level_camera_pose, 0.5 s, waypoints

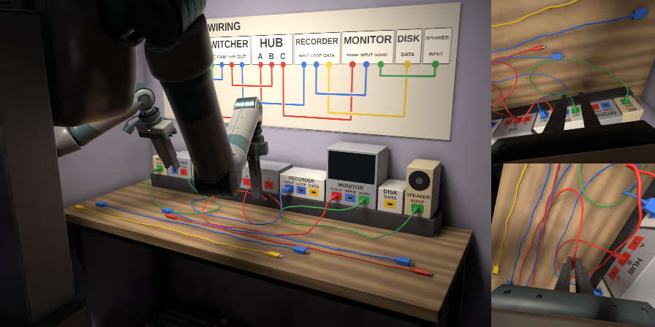R 25 437 1350, 9 100 -2, 26 0 96, 10. L -255 375 1498, 25 91 32, -80 0 60, 29. Base. Camera 515, -1 24 97, 100 3 0
R506609588509600498526500596010 L436594625525591532420500560029 B500500500

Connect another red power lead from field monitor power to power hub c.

R506603591518598502485500599000
